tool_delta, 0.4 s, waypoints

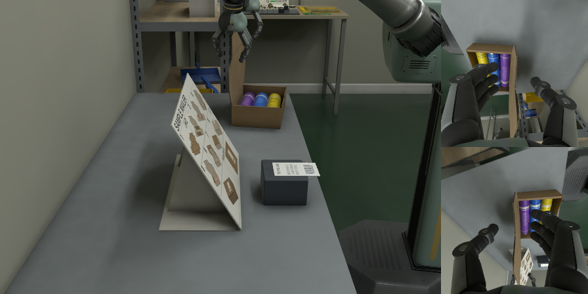R 95 349 1892, -11 98 -19, 98 7 -21, 57, tips 0 -38 144, 23 36 146, 0 36 146, -23 36 146. L 34 352 1560, -3 98 22, -98 -7 18, 57, tips 0 38 144, 23 -36 147, 0 -36 146, -23 -36 146. Base. Camera 624, 0 40 91, 100 1 0

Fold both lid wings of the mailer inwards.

R502498503500500501501t500500500i500500500m500500500r500500500 L501502503500500500501t500500500i500500500m500500500r500500500 B500500500
